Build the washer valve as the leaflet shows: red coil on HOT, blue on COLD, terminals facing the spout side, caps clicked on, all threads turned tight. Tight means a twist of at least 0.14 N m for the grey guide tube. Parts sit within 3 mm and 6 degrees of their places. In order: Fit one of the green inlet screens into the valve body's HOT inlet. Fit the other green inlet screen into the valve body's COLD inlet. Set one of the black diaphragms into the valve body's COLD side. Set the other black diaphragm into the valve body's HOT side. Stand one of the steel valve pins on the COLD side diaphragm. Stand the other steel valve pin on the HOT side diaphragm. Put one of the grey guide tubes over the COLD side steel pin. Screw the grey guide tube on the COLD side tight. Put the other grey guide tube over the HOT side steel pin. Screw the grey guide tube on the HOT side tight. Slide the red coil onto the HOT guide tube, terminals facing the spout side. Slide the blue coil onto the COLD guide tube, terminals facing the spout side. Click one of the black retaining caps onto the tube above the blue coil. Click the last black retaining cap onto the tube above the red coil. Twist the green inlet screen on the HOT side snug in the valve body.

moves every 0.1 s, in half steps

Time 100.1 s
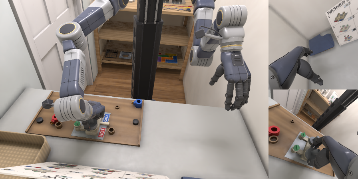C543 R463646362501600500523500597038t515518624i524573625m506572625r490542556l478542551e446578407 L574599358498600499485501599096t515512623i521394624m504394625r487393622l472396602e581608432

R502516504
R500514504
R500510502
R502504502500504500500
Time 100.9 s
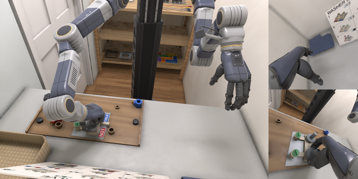C543 R463649362499600500562501578038t515519624i524573625m506572625r490542556l478542551e442582411 L574599358498600499485501599096t515512623i521394624m504394625r487393622l472396602e581608432

R502502502500604500500
R500502502500606500500e435538582
R500502502500606498500
R500500502500606498500
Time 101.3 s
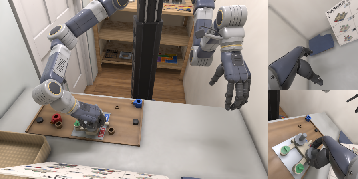C543 R463649362499600500599501512038t514519624i524572625m506572625r490542556l478542551e429590427 L574599358498600499485501599096t515512623i521394624m504394625r487393622l472396602e581608432

R500500502500606500500e464544599
R500500502500606500500
R500500502500604498500e483534588
R500500502500600498500
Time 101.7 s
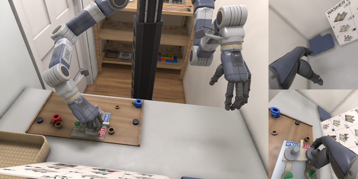C543 R463650362499600501585501447038t514519624i524573625m506572625r490542556l478542551e422598448 L574599358498600499485501599096t515512623i521394624m504394625r487393622l472396602e581608432

R500500502500596500500
R500500502500594500500
R502500504500594500500
R502500504498594500500
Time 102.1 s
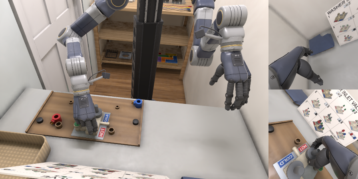C543 R463650362500600501530501405038t514519624i524573625m506572625r490542556l478542551e425605458 L574599358498600499485501599096t515512623i521394624m504394625r487393622l472396602e581608432

R502500504500596500500
R500500504500600500500t504514497r499501499
R500500504500604502500e562540455
R500502504502606502500
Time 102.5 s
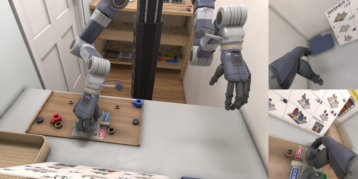C543 R462650362500600501449501414038t516519624i524573625m506572625r490543556l478542551e437616454 L574598358498600499485501599096t515512623i521394624m504394625r487393622l472396602e581608432

R502502504500594500500
R502500504500574500500e535500441
R502500504502546502500
hold
